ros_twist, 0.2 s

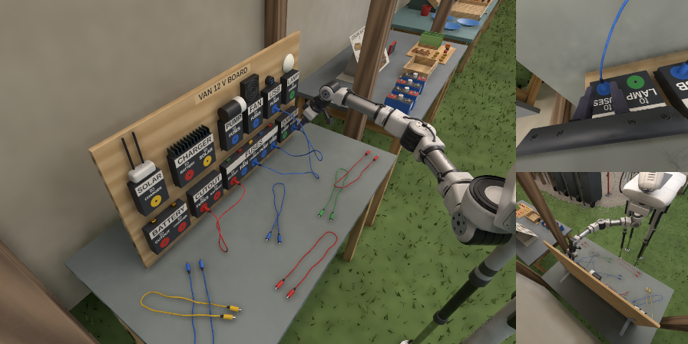R 942 -320 133, 48 1 -88, -1 100 0, 29. Base. Camera 382 733 946, 45 -58 -68, -80 -60 -1

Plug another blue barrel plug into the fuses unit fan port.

twist: {linear: {x: -0.175, y: 0.030, z: 0.115}, angular: {x: 0.02, y: 0.02, z: 0.15}}
gripper: {position: 0.029}
cmd_vel: {linear: {x: -0.002, y: 0.000}, angular: {z: 0.00}}
